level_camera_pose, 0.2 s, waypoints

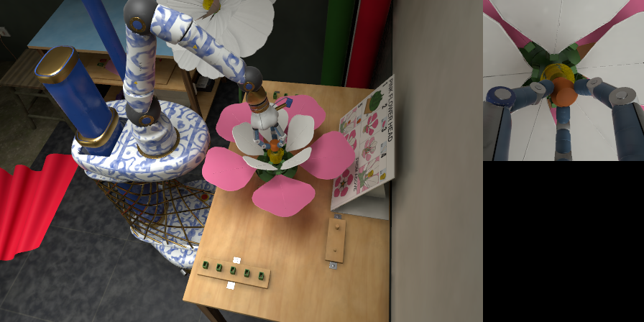R 4 963 729, 23 95 -18, -14 -15 -98, 27, tips 0 -21 146, 19 12 146, -19 10 146. Base. Camera 1933, -9 82 56, 99 11 0
R501741432523595482486485402027t500500500i500500500m500500500 B500500500

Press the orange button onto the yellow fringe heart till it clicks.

R501742432523595482486485402012t500512495i484491492m516491492
